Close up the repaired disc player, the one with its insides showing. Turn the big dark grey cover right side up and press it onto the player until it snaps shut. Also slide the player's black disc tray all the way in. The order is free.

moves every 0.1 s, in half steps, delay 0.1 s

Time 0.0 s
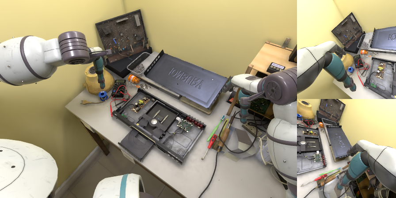C552 R566646353500600500486500599119t521486652i530630654m506630655e592671250 L434639398500600501515501401119t522514652i530370654m506370654e325600347

hold
L500502500
R500502500
Re498496494 Le499496498
Re497492490 Le499490498
Re495490489 L500500500e499488496
Re494490487 Le497488497
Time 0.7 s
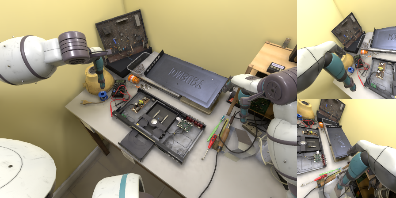C552 R566646353500600500486500599119t521486652i530630654m506630655e591670249 L434639399500600501515501401119t522514652i530370654m506370654e325599347

Re494486485 L500502500e497484497
Re493486483 Le499484496
R498502501e491484482 Le499482496
Re491484482 Le499480496
Re491482482 Le499478496
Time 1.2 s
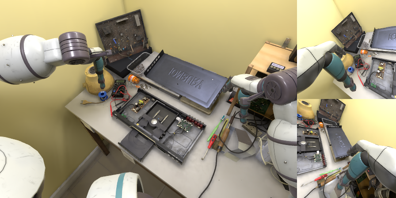C552 R566646353500600500486500599119t521486652i530630654m506630655e590666245 L434639399500600501515501401119t522514652i530370654m506370654e325595346

Re491484482 Le499480496
Re491482482 Le499480496
Re489482482 Le499482496
Re489482482 Le499478496
Re489482482 Le499478496
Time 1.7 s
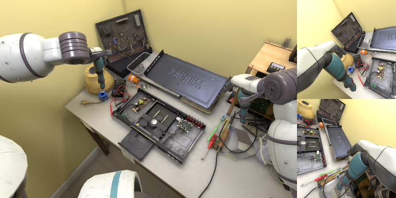C552 R566646353500600500486500599119t521486652i530630654m506630655e587661240 L434639399500600501515501401119t522514652i530370654m506370654e325589345

Re489482484 Le499478496
Re489482484 Le499480496
Re489482484 Le501480496
R498500501e487482485 Le501478496
Re487480485 Le501474496
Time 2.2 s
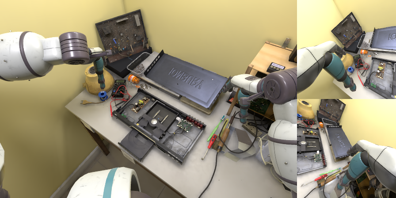C552 R566646353500600500486500599119t521486652i530630654m506630655e585657236 L434640399500600500515500401119t522514652i530370654m506370654e325584344

Re487478485 L499500498e501472496
R500498500e490482486 Le501476496
R500498500e491486490 L500498500e501482496
Re494492493 Le501488498
R500498500
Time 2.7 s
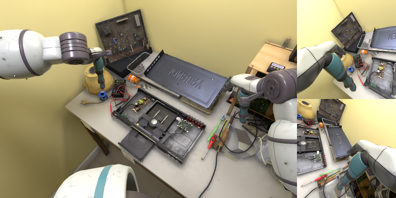C552 R566646353500600500486500599119t521486652i530630654m506630655e582652233 L434639399500600501515501401119t522514652i530370654m506370654e325577343

Re498496499 L500498500e499496498
hold
hold
L499502498
hold
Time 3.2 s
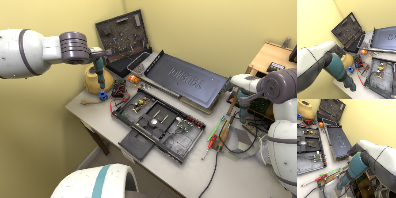C552 R566646353500600500486500599119t521486652i530630654m506630655e581651232 L434639398500600500515500401119t522514652i530370654m506370654e325576343

hold
R499500504499498498500t500502501i500498501m500498500 L502502491499498498500t500498501i500502501m500502500
R498502509498494494500t500505501i500494501m500494500 L502508479497496497500t500495501i500506501m500506500
R496506516497490490500t500508501i500492501m500491500 L505518461494492495500t500492501i500509501m500509500
R496508522497488488500t500510501i500491500m500489500 L510524447492488494500t500490501i500509500m500511500e505512503
R496510528498486486500t500511500i500490500m500489500 L516532431488484493500t500489500i500509500m500511500
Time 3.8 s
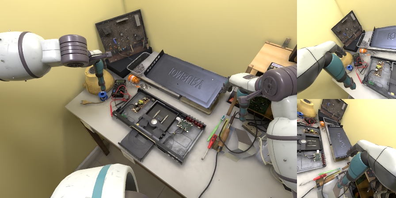C552 R566646355504600499482502598112t522492653i530623655m506625654e583649234 L434641394502600499518498402112t522508653i530377655m506375654e325578343

R497510532497484482500t500511500i500490500m500489500 L517536420487482491500t499489500i500510500m500511500
R494514537496480478500t500511500i500490500m500490500 L516542412487480489500t499489500i500510500m500511500e506536505
R491514542495478476500t500510500i500490500m500489500 L514542411485480490500t500490500i500511500m500511500e506534505
R492516546495476474500t500511500i500489500m500489500 L516542410485482490500t500489500i500511500m500511500e512538505
R494518545495476474500t500510500i500489500m500489500 L515542408485482490500t500490500i500511500m500511500e509546504
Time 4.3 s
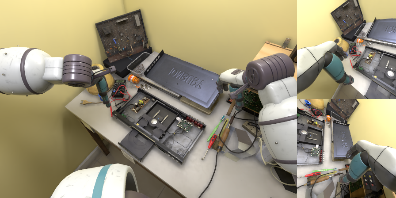C552 R565650364521598497467510594078t522509653i530607655m506607654e589638242 L439651373512599489533486407078t521491653i530393655m506393654e326586344

R492516546495476474500t500510500i500489500m500489500 L518542410485480490500t500491500i500511500m500511500e509546504
R494518543495476474500t500509500i500489500m500489500 L515544408485480490500t500491500i500511500m500511500
R492516544497474474500t500509500i500489500m500489500 L517542408485482490500t500491500i500506500m500510500
R494518543495476474500t500509500i500494500m500495500 L515544408485482492500t500491500i500505500m500505500e515556502
R494518543495476476500t500508500i500495500m500495500 L516542410485480490500t500499500i500503500m500501500e516554499
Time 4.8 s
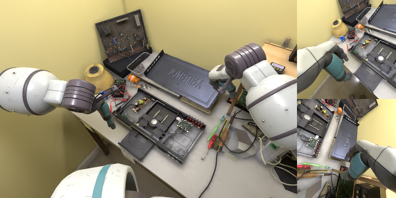C552 R564654376544590499452525584046t522523653i530589655m506590655e596621254 L443662349524595480546471416046t521477653i530410655m506410655e329599344

R496518545495476476500t500502499i500496499m500498499 L516542412485480490500t501491498i500511498m500504499e516558498
R500518544496478478500t501510498i500490498m500494499 L515544415485482490500t500499500i500502500m500501500e517564493
R502518543496480480500t500501500i500499500m500499500 L514548419487484491500t500496500i500502500m500501500e516566491
R506518542498484484500t500504500i500498500m500499500 L515552435488486493500t501490498i500505499m500503499e516562489
R512518540498486486500t499497501i500504501m500501501 L515556452490488495500t500500501i500498500m500499500e514558490
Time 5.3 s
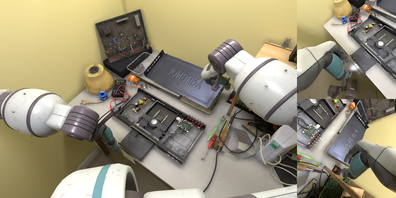C552 R564659388562578505443540572027t522534652i530580654m506583654e598600268 L448673326537589475556457429035t521470653i530416654m506414654e333615343

R517516537500490492500 L515562473493492496500t500503500m500499500e509550489
R520516532499494496500 L513566488497496497500t499506501m500498501e507546488
R520510527 L511560501499498498500e503534489
R517510522 L508552506
R513508517502498499500 L507538509
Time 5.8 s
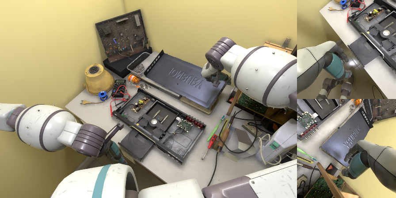C552 R569663397567574508441546566032t521532653i530584655m506584655e597586278 L452689319542587472559451436036t521470653i530414654m506413654e335628341

R510504512 L506524505
R506502505 L501512504
hold
hold
hold
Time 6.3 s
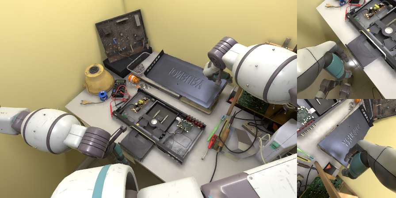C552 R571664400567574509441546566032t521532653i530584655m506584655e596583280 L453695320542587473559451436036t521470653i530414654m506413655e336631339

R507506509t500504500i500496500m500496500 L506502507
R516512518t500504499i500498499m500498499 L513506515
R527518528t501513497i500492498m500496498 L522508525
R533524534t500502500i500498500m500498500 L529508535e524496510
R529532529t500503500i500499500m500499500 L536506544e529492513
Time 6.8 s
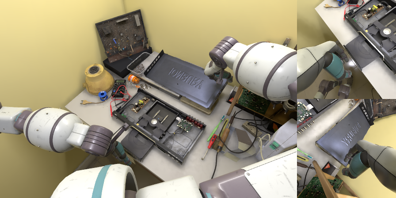C552 R574666403567573509441546566023t522537652i530580654m506581654e595580283 L455696323542587473559451436036t521470653i530414654m506413655e338631340

R520536519500500500500t501509497i500494498m500496499 L539504549e531492514
R513530509t500497500i500502500m500501500 L540502551e531496512
R507520504t500502500i500498500m500499500 L542500550e534496511
R503510503t499493503i500505502m500501501 L541500549e534494511
Rt499500502i500499501m500497501 L538500545
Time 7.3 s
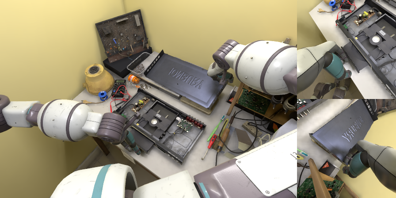C552 R579674408567573509441546566018t522540652i530577653m506579654e593575290 L465697335541587472559451436036t521470653i529415654m506413655e346629343

R500500500t500502501i500498501m500496501 L529502537i501499501
Rt500505500i500496500m500495500 L523502529
Rt500506500i500495500m500495500 L516500520
Ri500495500m500495500 L510500514
Rt500504500i500495500m500495500 Li500499500
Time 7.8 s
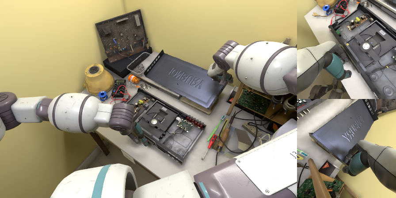C552 R579674408567574509441546566010t522543653i530574655m506574655e593575290 L472697344541587472559451436037t521470653i530414655m506413655e352629345

Rt500505500i500495500m500495500 L502498501
Rt500505500i500499500m500495500 L496492493
R500500500t500504498i500496498m500499499 L487478483i501498500
R496490495508500498500t501515494i500490496m500496497 L484448480e483472507
R493476491515498496500t503525489i499483493m500493496 L487420485i500501500e489456513
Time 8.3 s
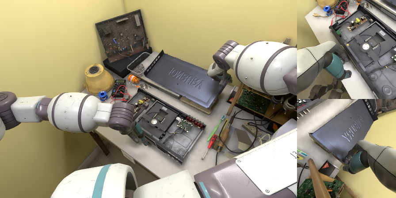C552 R579674408567574509441546566002t522547654i530570655m506568655e593575290 L471695343542587473559451436037t521470653i530413655m506413655e352628345

R490472488519496494500t503527488i499481492m500492496 L497402497500502500500e499446517
R488472487521494494500t503526489m501492496 L507400509501506502500e505444517
R485474484525492493500 L517414530507518502500e514438519
R482472482527492492500i500483493 L527434551513530501500e515440516
R481472478529490492500 L532450561515538502500e519444515
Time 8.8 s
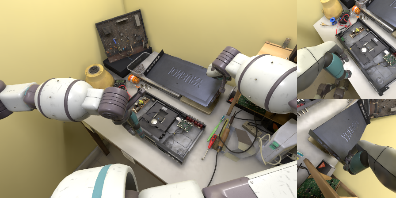C552 R576667405569568524440536571000t521550652i529568654m506567654e598591274 L471672344540587473556453431037t521470653i530414655m506414655e352615349

R479468477530490489500e498600421 L536454569517542501500e518446513
R478472473532488489500e491598419 L537460571519544501500e517452510
R475470472534488488500 L536460573521544500500e515454508
R474472468534486488500 L536460573521542500500e512458507
R472474467533486486500 L537460571520542498500e512464505
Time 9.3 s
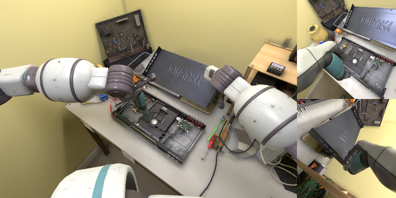C552 R571659400570553548435521573000t521550652i529567654m506567654e597617254 L480661362528592473526466410037t521470653i530414655m506413655e357601352

R472476467533486486500 L537458571522544498500e511466503
R471482465531484485500 L535460571523544500500e511470503
R471484465531484485500 L535462571521542500500e511474503
R471486465530484483500 L537462571520542498500e513476502
R471490465530486483500 L537460572520544498500
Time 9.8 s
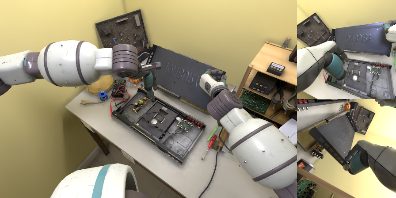C552 R564652392567528569427509568000t521551652i529567654m506568654e588638233 L489651381517597481489483402037t521470653i530414655m506413655e361592354

R471492465529486483500 L536460573520544498500
R472496467527486484500m500490495 L535462571520542498500
R472498468524488483500 L535462571520542498500e521486502
R473500470522490483500 L537464571520542498500e523486502
R473502470520492484500 L539466572518538499500
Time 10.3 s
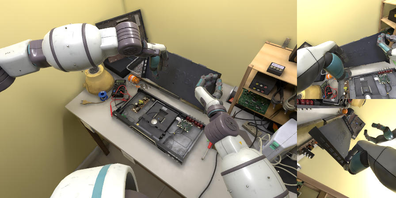C552 R556649384560501580420505560000t521551652i529567654m506569654e574655216 L499640400511599492452498413037t521470653i530414655m506414655e367587354

R476502474520496484500 L549476575514526498500
R479504477518498484500 L554486578508514498500
R482504480515498487500t505523490m501489495 L547498563504506499500
R485504484514498490500 L536502544
R491502490509498493500 L519500522
